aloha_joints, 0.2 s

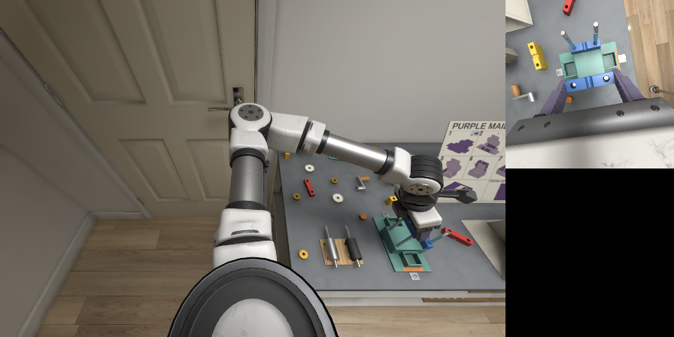R joints -7 94 94 119 98 59 -25, 491 -438 151, -4 -45 -89, -100 0 4, 75. Torso joints 684. Base. Head 0 50. Camera 247 0 671, 64 0 -77, 0 -100 0
[-0.119, 1.633, 1.647, 2.078, 1.709, 1.028, -0.445, 0.68, 0.684, 0.000, 0.000, 0.000, 0.001, 0.874]

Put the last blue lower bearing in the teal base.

[-0.124, 1.625, 1.658, 2.075, 1.720, 1.021, -0.439, 0.59, 0.684, 0.000, 0.000, 0.000, 0.001, 0.873]
